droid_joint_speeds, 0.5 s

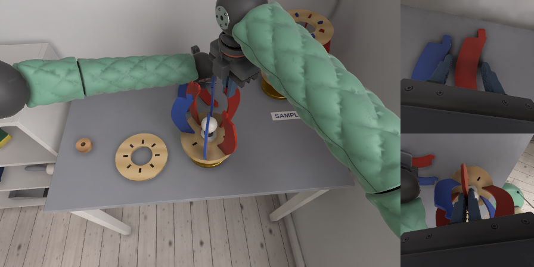R joints 61 10 -71 85 58 -98 -93, 782 143 261, 1 -1 -100, -34 -94 0, 5. L joints 48 31 -68 64 28 -63 -103, 958 342 15, 42 28 -86, 56 -83 0, 55. Torso joints 887. Base. Camera 425 -6 697, 42 28 -86, 55 -84 0

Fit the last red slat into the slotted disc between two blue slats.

[-0.01, -0.01, -0.01, -0.02, -0.01, 0.02, -0.01, 0.96, 0.00, 0.00, 0.00, -0.01, 0.00, 0.00, 0.00, 0.50, -0.001, 0.000, 0.000, 0.000]
